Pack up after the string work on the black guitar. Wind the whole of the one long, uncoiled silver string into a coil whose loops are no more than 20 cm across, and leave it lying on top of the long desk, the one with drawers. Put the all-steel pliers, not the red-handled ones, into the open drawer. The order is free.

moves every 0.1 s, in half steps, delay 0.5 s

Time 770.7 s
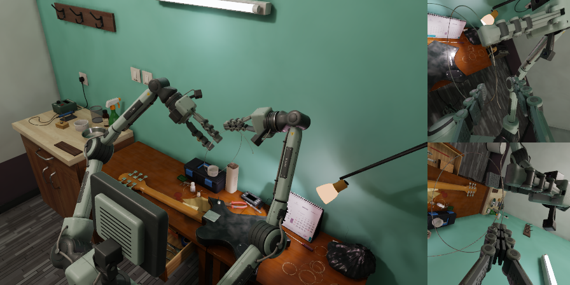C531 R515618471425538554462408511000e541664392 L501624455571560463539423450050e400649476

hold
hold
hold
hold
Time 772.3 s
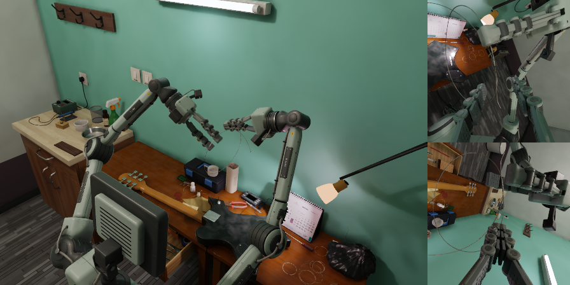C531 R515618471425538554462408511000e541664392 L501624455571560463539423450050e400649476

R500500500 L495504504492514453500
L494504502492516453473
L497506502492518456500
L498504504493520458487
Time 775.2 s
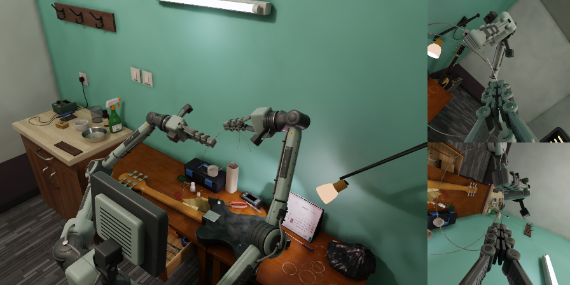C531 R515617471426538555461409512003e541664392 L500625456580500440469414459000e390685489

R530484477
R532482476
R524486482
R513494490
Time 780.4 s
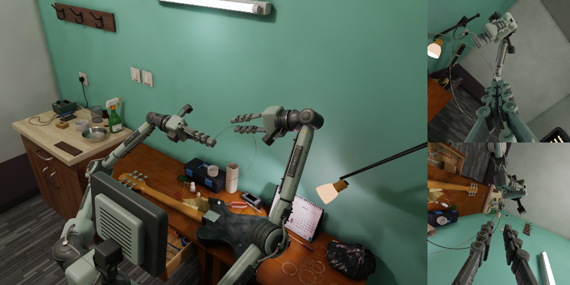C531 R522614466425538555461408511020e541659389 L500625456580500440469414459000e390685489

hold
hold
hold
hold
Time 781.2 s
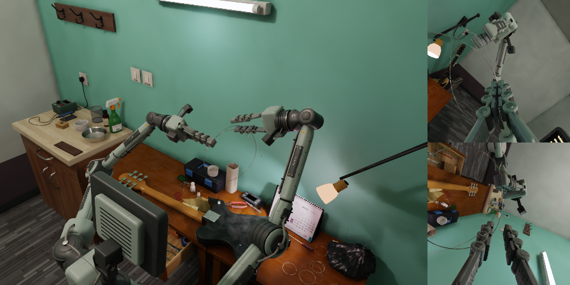C531 R522614466425538555461408511020e541659389 L500625456580500440469414459000e390685489

hold
R500514500500500500524
R502530499
R512534493
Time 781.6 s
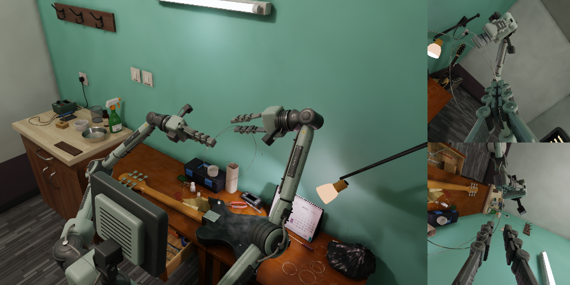C531 R522614466425538555461408511020e541659389 L500625456580500440469414459000e390685489

R518528487
R519520486
R518516487
R511510492
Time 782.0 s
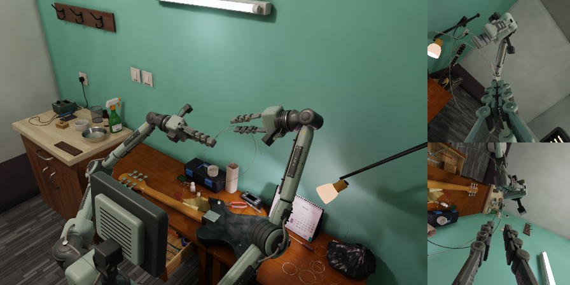C531 R522616465426538555461409511020e544663389 L499625456580500440469414459000e390685489

hold
hold
hold
hold
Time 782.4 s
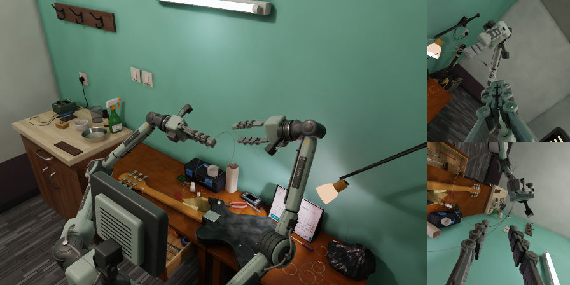C531 R526622463426538555461408511044e548669387 L500625456580500440469414459000e390685489

hold
hold
hold
hold
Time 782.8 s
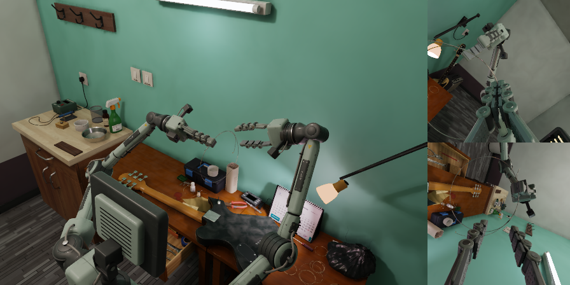C531 R527622462425538555462408511044e548669387 L500625456580500440469414459000e390685489

hold
hold
hold
hold
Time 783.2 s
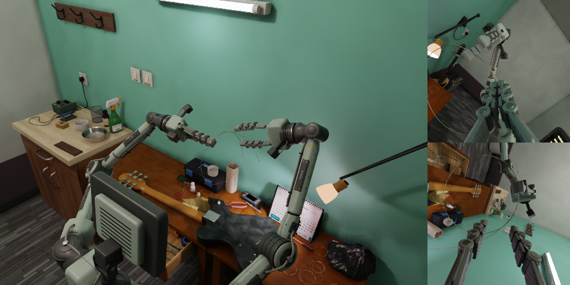C531 R527622462425538555461408511044e548669387 L500625456580500440469414459000e390685489

hold
hold
hold
hold
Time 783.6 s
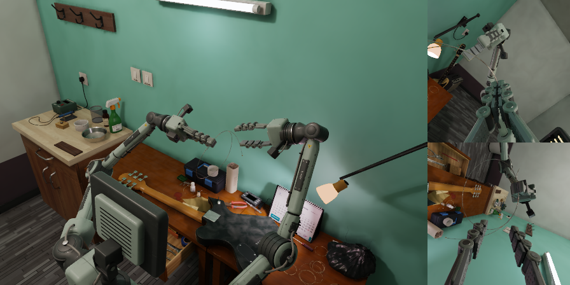C531 R527622462425538555461408511044e548669387 L500625456580500440469414459000e390685489

hold
hold
hold
hold
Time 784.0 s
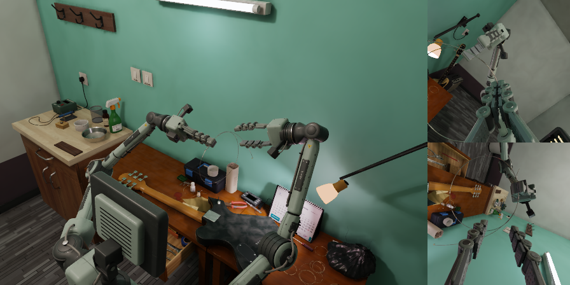C531 R527622462425538555461408511044e548669387 L500625456580500440469414459000e390685489

hold
hold
hold
hold
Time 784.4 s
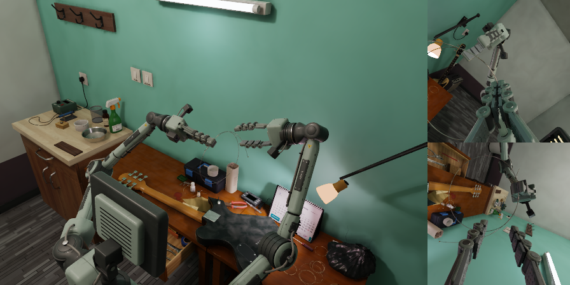C531 R527622462425538555461408511044e548669387 L500625456580500440469414459000e390685489

hold
hold
hold
hold
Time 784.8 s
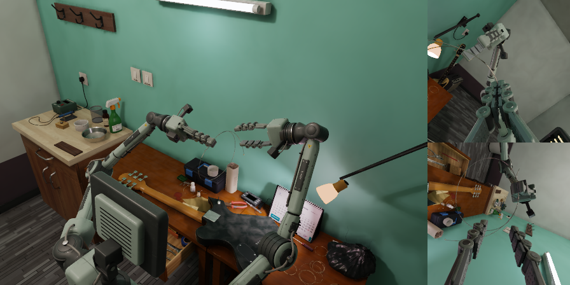C531 R527622462425538555461408511044e548669387 L500625456580500440469414459000e390685489

hold
hold
hold
hold
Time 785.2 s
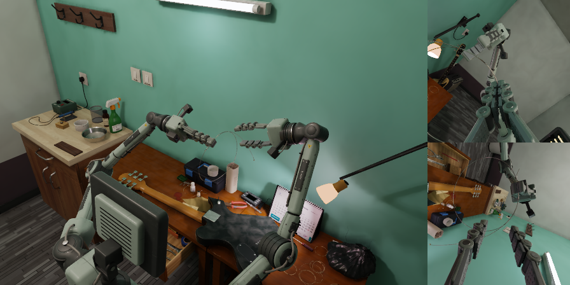C531 R527622462425538555461408511044e548669387 L500625456580500440469414459000e390685489

R501514494490502510486 L500498500494500505500
R503526488478506521500 L500494500487500510500
R508534484473508528500 L501490502481500514500
R508536484473508530500 L501488502474500519500
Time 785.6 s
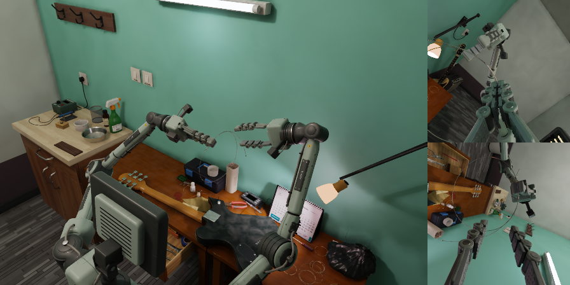C531 R527622462425538555461408511044e548669387 L500625456580500440469414459000e390685489

R505538484471508532500 L501484502468500524500
R505538484470508533500 L501482502462500529500
R505538484470506533500e517556490 L500480500457500532500
R505538484470506530500e513558488 L501478502455500534500
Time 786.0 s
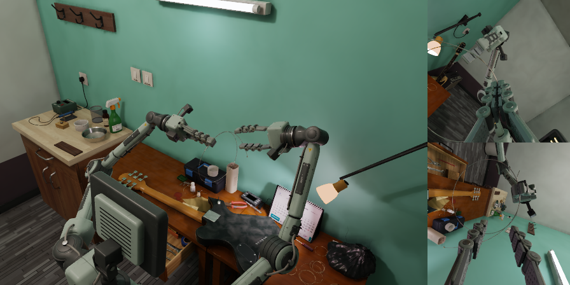C531 R527626461423536553472407522044e552676386 L500624456580500440474410464000e390683489

R502538483470508530500 L501476502454500535500
R501540484470508530494 L501478502454500535500
R498540487471506532500 L501478502454498535500
R496542491471506532500 L501478502454498535500
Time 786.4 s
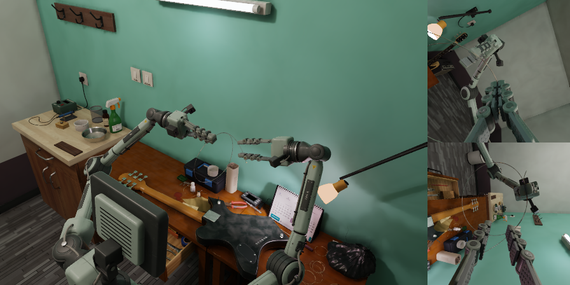C531 R528634457419528552497410544030e557689383 L500621456580500440492401490000e389678488

R491544492470508530500 L501476502454500535500
R488542491470508530500 L501478502454500535500
R485544494470508530500 L501478502457500532500
R484546495471506532500 L500480500459500528500
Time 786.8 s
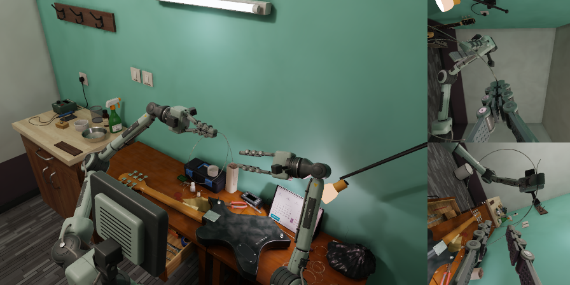C531 R529643453417521551520424562030e560702378 L500616457580500440519405524000e388672486

R485546496471508532500 L501484502465498526500
R485546496470508530500 L501486502471498522500
R482546496470506530500 L500488500479500516500
R482544496473506530500 L500492500486500511500
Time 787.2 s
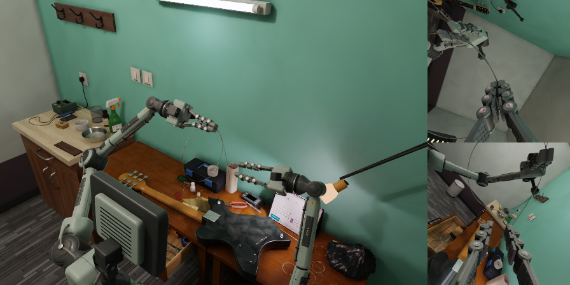C531 R527652452416512553540447575024e561715371 L500611457580500440541427555000e388666484

R488538497476506525500 L500498500492500506500
R490530497482506519500 L500500500
R493518498488504511500
hold
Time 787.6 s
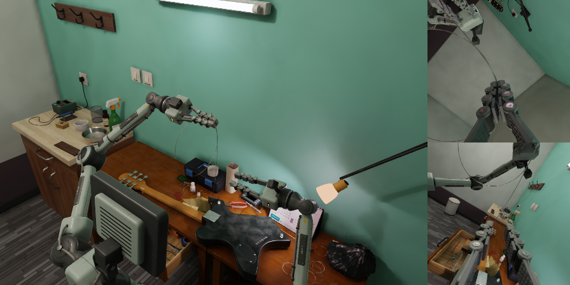C531 R522664451418504557555480581024e561726362 L500607457580500440553453571000e388663483

hold
hold
hold
hold
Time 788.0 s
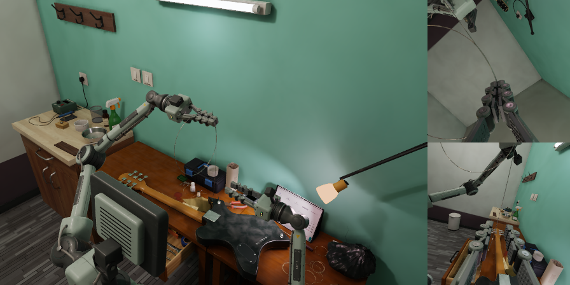C531 R520670450420500560560499580024e560732355 L501607457580500440554458573000e388662483

hold
hold
hold
hold
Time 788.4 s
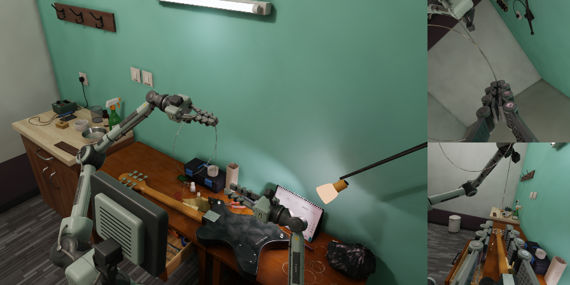C531 R520670450420500560560500580024e560732355 L501607458580500440554457573000e388662483

R482508516
R463514530
R454514535
R454510532
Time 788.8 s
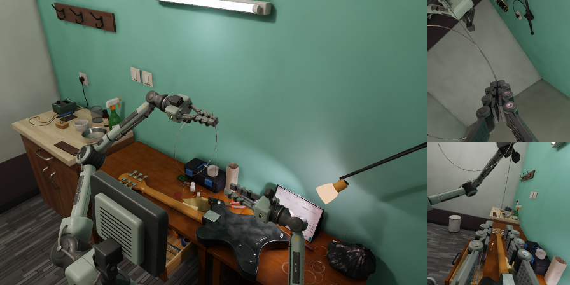C531 R520670450420500560560500580024e560732355 L501607458580500440554457573000e388662483

R460506530
R468502524
R482500513
R495500504500500500500
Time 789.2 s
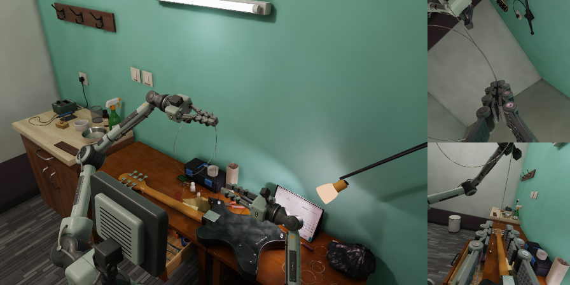C531 R515672454420500560560500580024e559733359 L501607458580500440554457573000e388662483

hold
R500502500500500500476
hold
R500500500
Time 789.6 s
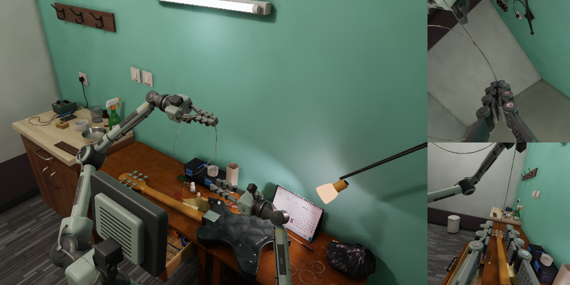C531 R507673460420500560560500580024e558733363 L501607458580500440554457573000e388662483

hold
hold
hold
hold
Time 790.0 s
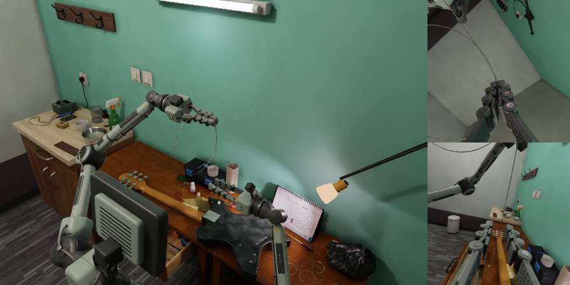C531 R506673460420500560560500580024e558734363 L500607458580500440554457572000e388662483

hold
hold
R516502518494500505500 L500506500
R529506536489500508500 L500514500
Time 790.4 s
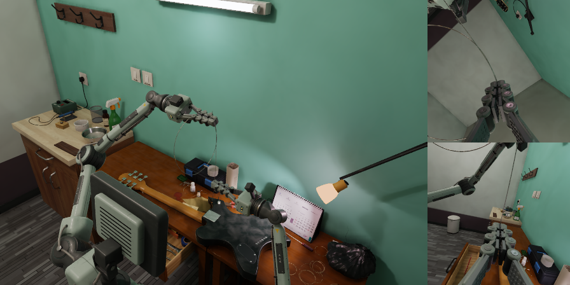C531 R506673460420500560560500580000e558733363 L501607458580500440554457573000e388662483

R536508545486500511500 L500522503
R538508547486500511500 L500528500
R536508545486500511500 L500530500
R533510540486500511500 L500530500
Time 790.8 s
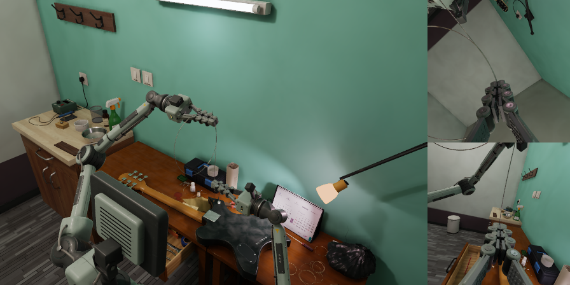C531 R508673462420500560560502580000e558733364 L500607457580500440554457572000e388663483

R524512529489502508500 L500524500
R513516518492502506500 L500516500
R507520510492502506500
R506522508492502506500
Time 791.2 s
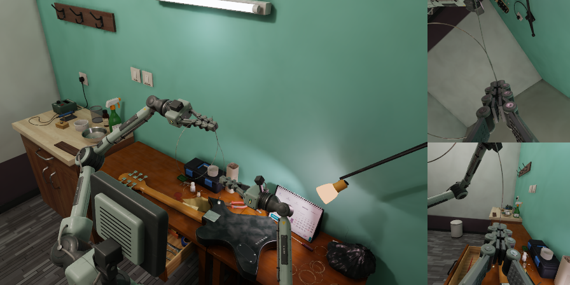C531 R516675472420500559559516579000e556730371 L501613458580500440554457573000e386666484

R509526508491500504500
R510530510491500504500
R508534511491502504500
R508538511490502503500
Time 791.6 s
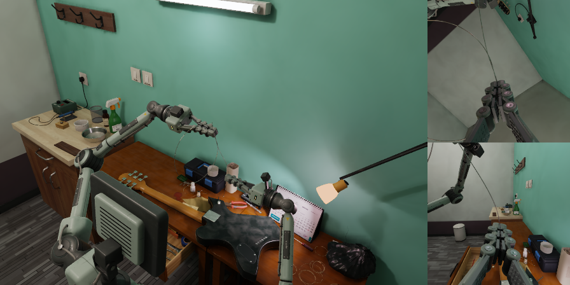C531 R519678476420500560558525578000e556730373 L501617458580500440554457573000e384668485

hold
hold
R506526508
hold
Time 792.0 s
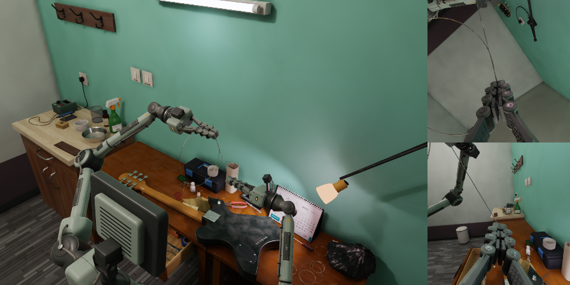C531 R520681477419498559556531577000e555731373 L501619459581502441554458573000e385669485

hold
hold
hold
hold
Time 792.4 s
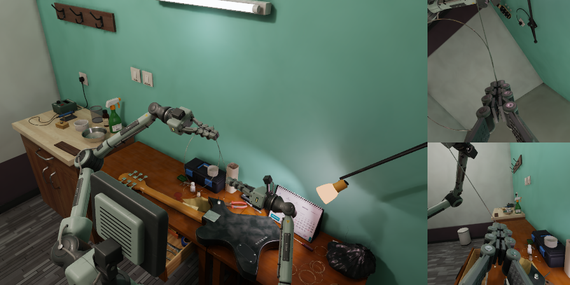C531 R521682478419498559555533577000e555731373 L502620459581503441555458573000e385669485

hold
hold
hold
hold
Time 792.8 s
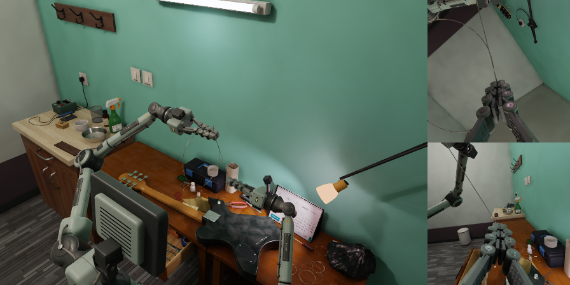C531 R521682478419498559555533577000e555731373 L502620459581503441555458573000e385669485

R504514505496504495500 L489474488503502490500
R501500502501504492500 L486474485509502486500
R499480496509502488500 L484478482517502480500
R497464492512502486500 L484482479526502475500
R497460492515502484500 L486490481531502474500e492502499
